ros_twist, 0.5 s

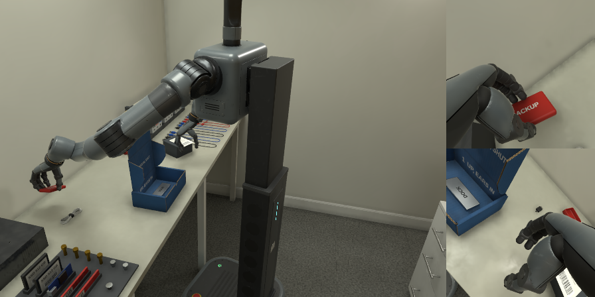R 344 -142 132, -21 -6 -98, 86 47 -21, 57, tips 17 10 124, 27 83 125, 6 83 125, -16 83 121. L 621 411 126, 0 0 -100, -98 -19 0, 44, tips 17 -14 124, 26 -72 125, 6 -77 125, -15 -77 121. Base. Camera -492 1095 865, 42 -79 -45, -88 -47 2

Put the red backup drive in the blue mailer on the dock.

right_twist: {linear: {x: -0.001, y: 0.000, z: 0.000}, angular: {x: 0.00, y: 0.00, z: 0.00}}
right_gripper: {position: 0.057}
right_thumb: {thumb_x: 0.000, thumb_y: 0.000, thumb_z: 0.000}
right_index: {index_x: 0.000, index_y: 0.000, index_z: 0.000}
right_middle: {middle_x: 0.000, middle_y: 0.000, middle_z: 0.000}
right_ring: {ring_x: 0.000, ring_y: 0.000, ring_z: 0.000}
left_twist: {linear: {x: 0.000, y: 0.000, z: 0.000}, angular: {x: 0.00, y: 0.00, z: 0.00}}
left_gripper: {position: 0.029}
left_thumb: {thumb_x: 0.000, thumb_y: 0.000, thumb_z: 0.000}
left_index: {index_x: 0.000, index_y: 0.000, index_z: 0.000}
left_middle: {middle_x: 0.000, middle_y: 0.000, middle_z: 0.000}
left_ring: {ring_x: 0.000, ring_y: 0.000, ring_z: 0.000}
cmd_vel: {linear: {x: -0.194, y: 0.000}, angular: {z: 0.000}}
